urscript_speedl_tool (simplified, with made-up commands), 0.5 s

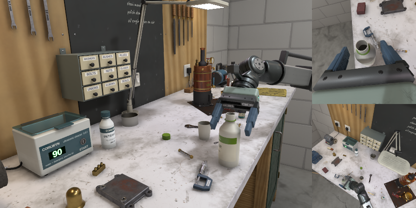R 191 231 576, -46 61 -64, -81 0 59, 83. Camera 1244, -1 27 96, 100 4 0

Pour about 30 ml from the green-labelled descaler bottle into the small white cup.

speedl(in_tool([-0.046, 0.000, 0.083, 0.01, 0.00, 0.01]), a=5)
rq_move(42)
